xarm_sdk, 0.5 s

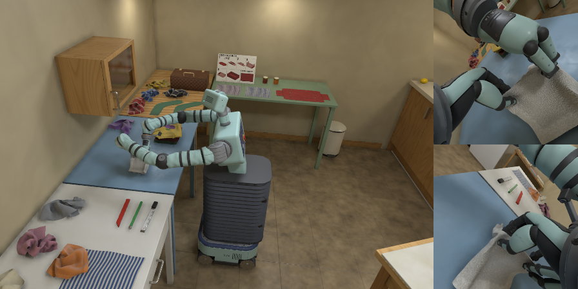R 569 89 83, 0 -2 -100, 1 100 -2, 4, tips 13 34 102, 18 50 105, 6 51 106. L 654 85 87, 0 -7 -100, 5 100 -7, 3, tips 13 -26 105, 18 -43 106, 3 -41 106. Base. Camera 13 1661 1227, 6 -84 -54, -99 -10 5
right.set_servo_cartesian([569.4, 89.1, 82.9, -179.0, 0.2, 179.4])
right.set_gripper_position(42)
right.move_thumb(12.7, 33.7, 102.3)
right.move_index(18.1, 49.8, 105.4)
right.move_middle(5.7, 50.7, 105.8)
left.set_servo_cartesian([653.8, 85.0, 86.5, -176.2, 0.1, 177.2])
left.set_gripper_position(34)
left.move_thumb(13.1, -26.2, 104.6)
left.move_index(18.3, -43.1, 105.8)
left.move_middle(3.3, -41.0, 105.7)
base.move(0.0, 0.0, 0.0)

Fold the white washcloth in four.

right.set_servo_cartesian([563.2, 71.6, 121.7, -176.7, 0.1, 179.4])
right.set_gripper_position(0)
right.move_thumb(17.3, 63.3, 84.9)
right.move_index(16.2, 24.7, 92.5)
right.move_middle(3.7, 36.2, 98.2)
left.set_servo_cartesian([647.6, 67.2, 125.4, -173.3, 0.0, 177.2])
left.set_gripper_position(0)
left.move_thumb(17.9, -66.0, 83.1)
left.move_index(13.8, -15.1, 88.8)
left.move_middle(4.9, -26.1, 96.5)
base.move(-0.2, 0.0, 0.0)
